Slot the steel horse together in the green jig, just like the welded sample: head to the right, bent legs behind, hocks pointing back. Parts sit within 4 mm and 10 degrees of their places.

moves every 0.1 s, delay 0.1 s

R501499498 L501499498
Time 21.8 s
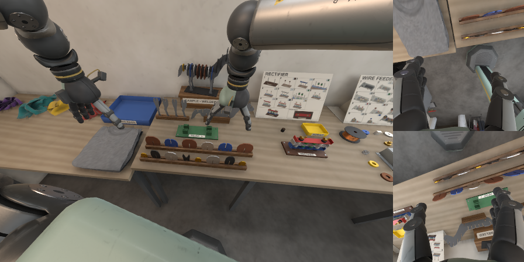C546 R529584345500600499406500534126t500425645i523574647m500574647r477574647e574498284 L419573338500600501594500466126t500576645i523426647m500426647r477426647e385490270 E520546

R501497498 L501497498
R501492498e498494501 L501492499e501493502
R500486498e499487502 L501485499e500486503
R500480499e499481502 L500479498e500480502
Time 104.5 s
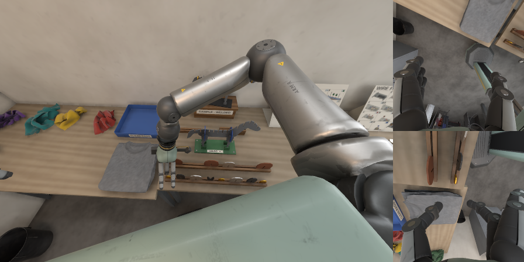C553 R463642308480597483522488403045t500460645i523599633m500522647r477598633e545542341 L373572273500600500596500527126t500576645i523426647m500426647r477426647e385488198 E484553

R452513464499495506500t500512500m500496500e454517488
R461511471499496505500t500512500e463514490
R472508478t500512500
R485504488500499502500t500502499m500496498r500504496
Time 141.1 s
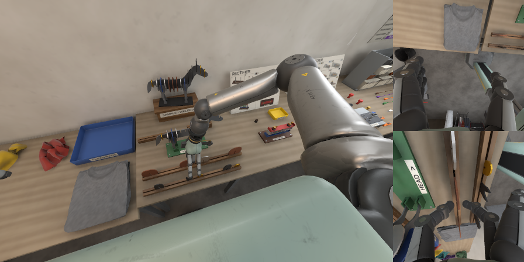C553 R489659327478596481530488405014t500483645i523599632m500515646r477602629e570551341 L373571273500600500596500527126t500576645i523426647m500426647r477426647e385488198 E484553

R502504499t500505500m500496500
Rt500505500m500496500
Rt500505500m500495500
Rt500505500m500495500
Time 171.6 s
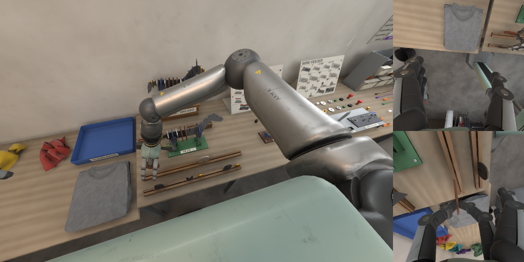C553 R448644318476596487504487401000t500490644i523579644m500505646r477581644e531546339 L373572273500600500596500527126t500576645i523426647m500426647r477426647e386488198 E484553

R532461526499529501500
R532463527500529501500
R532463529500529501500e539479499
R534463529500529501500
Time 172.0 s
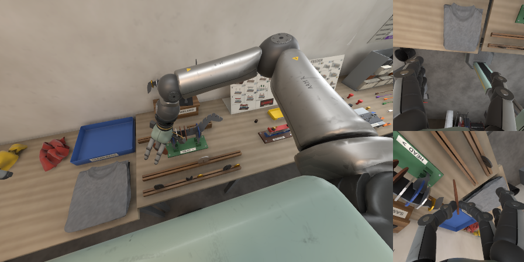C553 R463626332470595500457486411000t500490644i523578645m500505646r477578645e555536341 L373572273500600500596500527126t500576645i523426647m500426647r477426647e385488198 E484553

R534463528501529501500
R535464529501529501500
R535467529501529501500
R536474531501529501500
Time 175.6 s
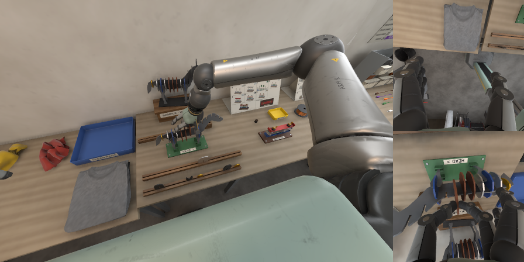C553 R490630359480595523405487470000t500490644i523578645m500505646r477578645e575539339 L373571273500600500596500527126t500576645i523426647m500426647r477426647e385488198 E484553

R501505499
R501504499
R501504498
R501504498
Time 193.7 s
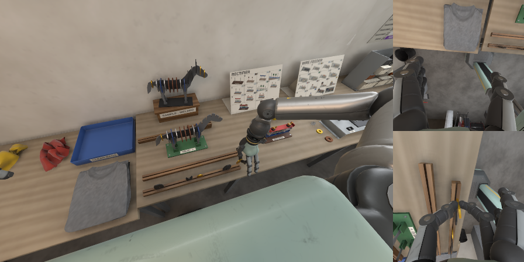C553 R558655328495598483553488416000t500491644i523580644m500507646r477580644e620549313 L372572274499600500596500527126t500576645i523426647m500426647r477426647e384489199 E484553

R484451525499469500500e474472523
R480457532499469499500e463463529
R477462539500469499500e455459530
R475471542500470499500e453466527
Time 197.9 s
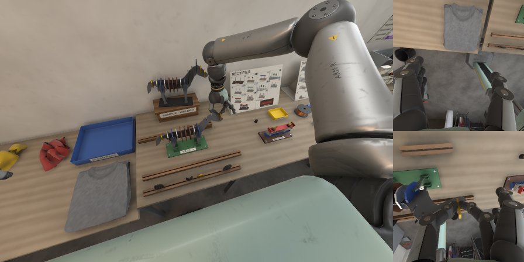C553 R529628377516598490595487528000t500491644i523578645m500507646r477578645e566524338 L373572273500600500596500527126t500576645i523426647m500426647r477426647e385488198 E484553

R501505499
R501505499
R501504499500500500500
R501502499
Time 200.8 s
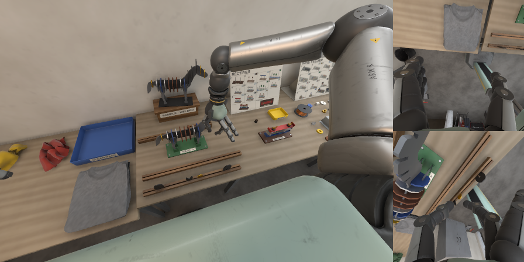C553 R517629341495596474580488441017t500482645i523603629m500517646r477602629e585529334 L373572273500600500596500527126t500576645i523426647m500426647r477426647e384488198 E484553

R489550458498525503500e513536502
R489550460498525503500
R489551460499524503500
R490551460499523503500
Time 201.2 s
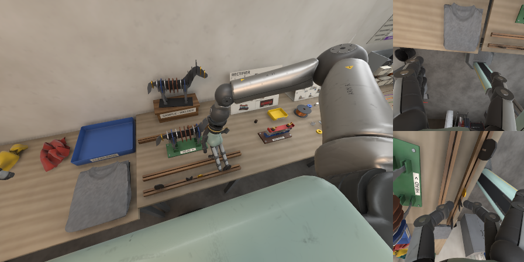C553 R512652324483595475554488416017t500482645i523603629m500517646r477602629e589547335 L373573273500600500596500527126t500576645i523426647m500426647r477426647e384489198 E484553

R491545464499522503500
R493536472500517502500
R496525481500511502500
R498512491
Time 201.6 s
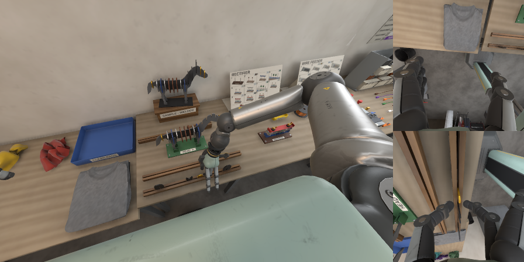C553 R508667312476595479533488406017t500482645i523603629m500517646r477602629e590559335 L373572273500600500596500527126t500576645i523426647m500426647r477426647e384489198 E484553

hold
R501500500
R501500500
hold
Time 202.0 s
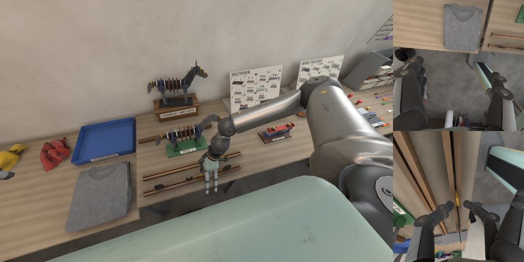C553 R508669311474594480531488406017t500482645i523603629m500517646r477602629e590562334 L373572274500600500596500527126t500576645i523426647m500426647r477426647e384489198 E484553

hold
R501508499t500503500m500497500e496502502
R501516499t500505500m500495500
R502518499t500505500
R502514500500500500500t500505500m500495500
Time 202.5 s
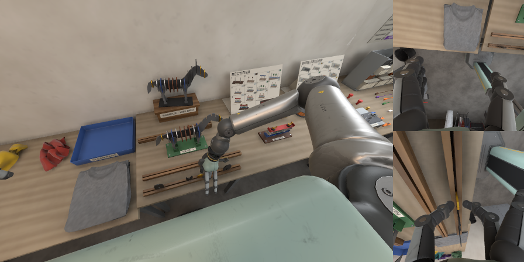C553 R508672311474594480531488406011t500485645i523603629m500514647r477602629e589563334 L373572274500600500596500527126t500576645i523426647m500426647r477426647e384488198 E484553

R501508499t500505500m500495500
Rt500505500m500495500
R501499499500500500500t500505500m500495500
Rt500501500m500498500
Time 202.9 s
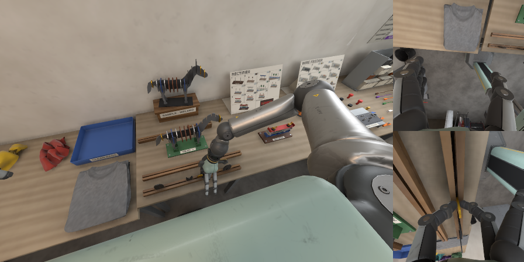C553 R508676311474594480531488406002t500490645i523603629m500509647r477602629e588565334 L373572273500600500596500527126t500576645i523426647m500426647r477426647e384488198 E484553

Rt500505497i500499501m500492496r500499501
Rt500510494i500496503m500484491r500496504
Rt500515493i500493506m500478488r500494505
Rt500514493i500494505m500480489r500494505
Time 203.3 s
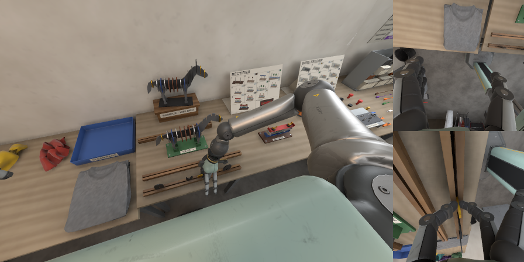C553 R508675311474594479531488406000t500491644i523600632m500507646r477601631e588565334 L373572274500600500596500527126t500576645i523426647m500426647r477426647e384488198 E484553

Ri500494505r500494505
R501497499i500494505m500480489r500494505
R501494499i500494505r500493505
R500490499
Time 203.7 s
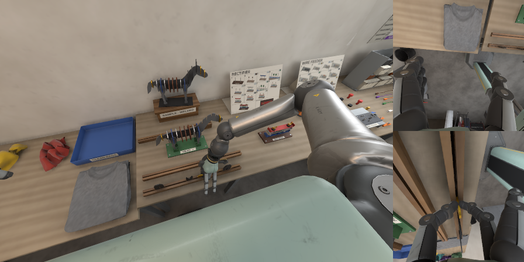C553 R508675311474594479531488406000t500491644i523594637m500507646r477595636e589565334 L373572274500600500596500527126t500576645i523426647m500426647r477426647e384488198 E484553

R501485500500501500500
R503476506500507500500r500496503
R505467515500515500500r500495503
R509460523500522501500i500501499r500497502
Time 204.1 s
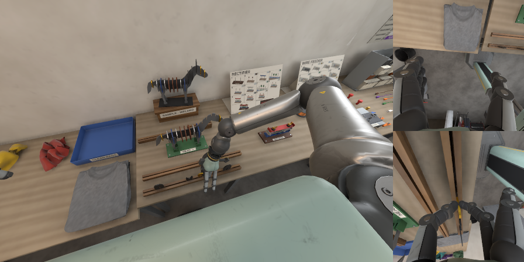C553 R509667313473594481523488404000t500491644i523588641m500507646r477588641e594559333 L373572273500600500596500527126t500576645i523426647m500426647r477426647e385488198 E484553

R511456528500526501500r500500499e528475486
R512456531499527501500r500500499e527475485
R511456533499528501500r500499501e523478485 Le500499502
R511458533500528501500r500495503e520481485
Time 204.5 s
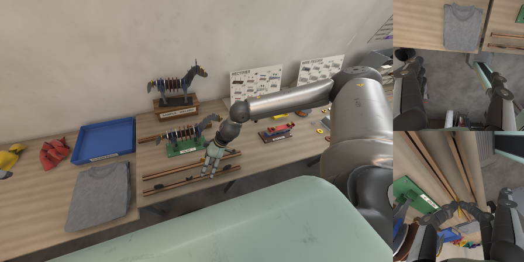C553 R512650324467594491490488401000t500491644i523585643m500507646r477585642e603551328 L373572273500600500596500527126t500576645i523426647m500426647r477426647e384488198 E484553

R510457533500529500500r500496502
R510457532500528500500r500500499
R511457532500528500500r500500499
R511457534501529501500r500498501
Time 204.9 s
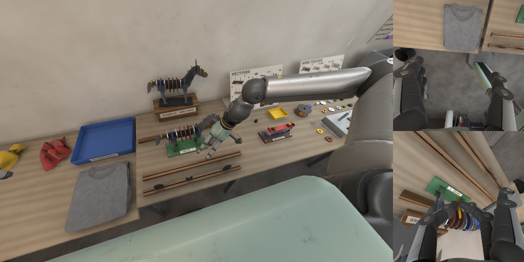C553 R517630341467594507446487417000t500491644i523584643m500507646r477583643e612541321 L373572274500600500596500527126t500576645i523426647m500426647r477426647e384488198 E484553

R510457534501529501500r500495502
R511458535500529500500e496478500
R511463536500527500500
R511478536500525500500
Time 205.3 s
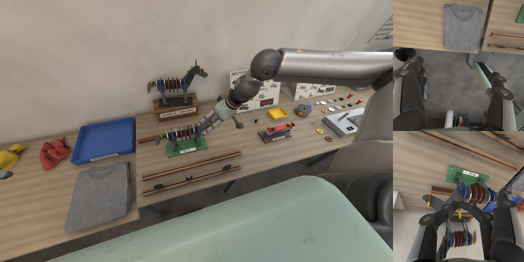C553 R522612357472594521416487447000t500491644i523584643m500507646r477578645e611533320 L372572274500600500596500527126t500576645i523426647m500426647r477426647e384488198 E484553

R510496532500521500500
R507509521501512500500
R503514507
R502510500
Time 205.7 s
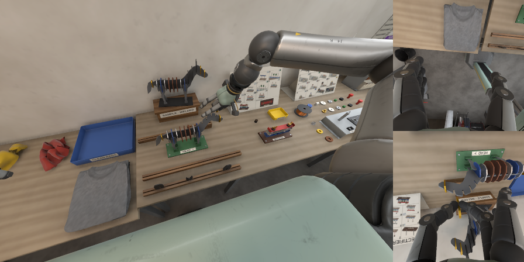C553 R525610368478594527406487469000t500491644i523584643m500507646r477578645e609533322 L373572274500600500596500527126t500576645i523426647m500426647r477426647e385488198 E484553

hold
hold
hold
hold
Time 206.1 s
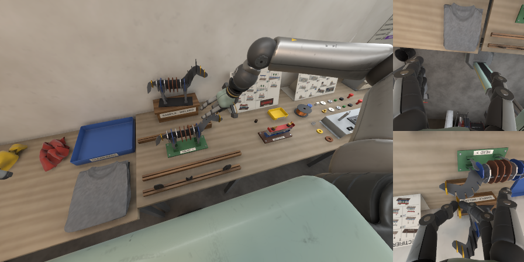C553 R526613369478594528406487469000t500491644i523584643m500507646r477578645e609535322 L373572273500600500596500527126t500576645i523426647m500426647r477426647e384488198 E484553

hold
R500500499
R501501499499500500500
R501502500498501500500
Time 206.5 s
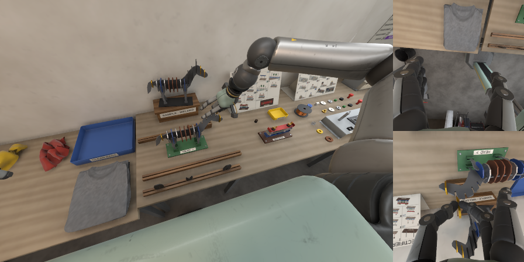C553 R525613369478594527406487469000t500491644i523584643m500507646r477578645e609535322 L373572274500600500596500527126t500576645i523426647m500426647r477426647e384488198 E484553

R500502500
R500503500
R501504499
R501504499
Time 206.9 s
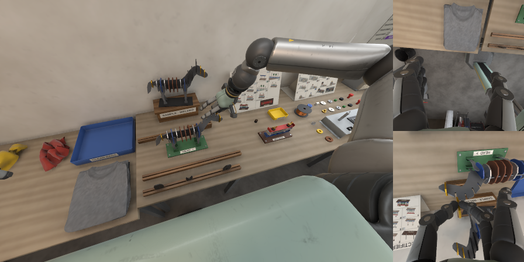C553 R525615369478594526406486470000t500491644i523584643m500507646r477578645e608535323 L373572273500600500596500527126t500576645i523426647m500426647r477426647e384488198 E484553

R501505499
R501505499
R501505499
R501504499
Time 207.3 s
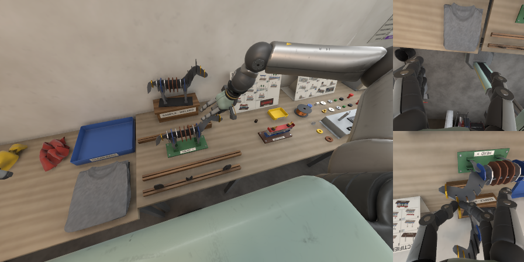C553 R526617369478594526406486470000t500491644i523584643m500507646r477578645e608536323 L373572273500600500596500527126t500576645i523426647m500426647r477426647e384488198 E484553

R500504499
R500505498
R500505498
R501505499
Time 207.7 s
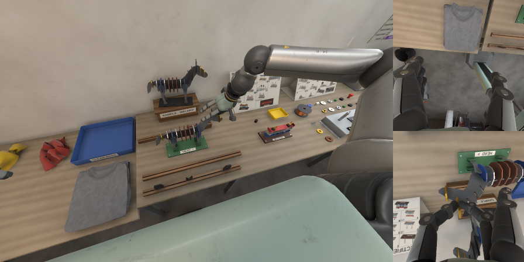C553 R525620369478594526406486470000t500491644i523584643m500507646r477578645e608538323 L373572273500600500596500527126t500576645i523426647m500426647r477426647e384488198 E484553

R501505500
R501505499
R501505498
R500505498
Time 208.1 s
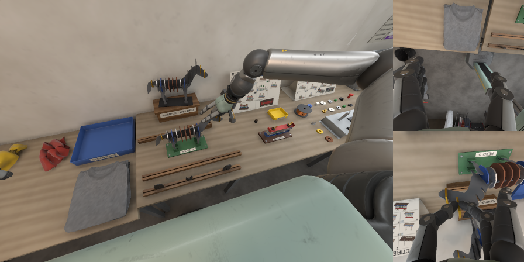C553 R526622369478594526406486470000t500491644i523584643m500507646r477578645e608538323 L373572273500600500596500527126t500576645i523426647m500426647r477426647e384488198 E484553

R500505499
R501504499
R501504499
hold
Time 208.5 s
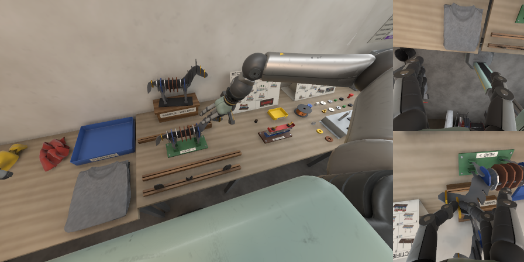C553 R526625369478594526406486470000t500491644i523584643m500507646r477578645e608540324 L373572273500600500596500527126t500576645i523426647m500426647r477426647e384488198 E484553

hold
hold
R501501499t500509496i500503498m500486493
R501502499t500502499i500501500m500497499e498497501
